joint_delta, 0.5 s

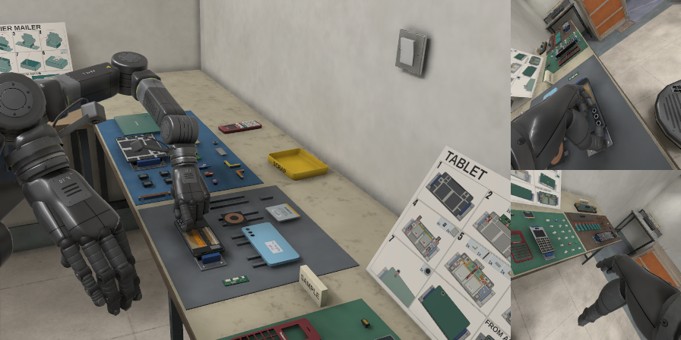R joints 111 66 -71 120 -105 109 -106, 430 -325 254, 0 0 -100, 88 -48 0, 96, tips 15 -12 123, 21 106 124, 4 106 125, -13 107 122, -28 104 102. L joints 104 66 -110 120 99 -42 -11, 402 185 22, -8 -3 -100, -50 87 1, 26, tips 16 -18 106, 16 -75 107, 6 -43 74, -10 -40 66, -21 -39 60. Torso joints 234. Base. Camera 675 -837 647, -10 90 -42, 99 11 2

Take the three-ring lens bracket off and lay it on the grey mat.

R500500500499500500500500 L498498498498498499502493t500495500i500504501m500500500l500500499 B500500500
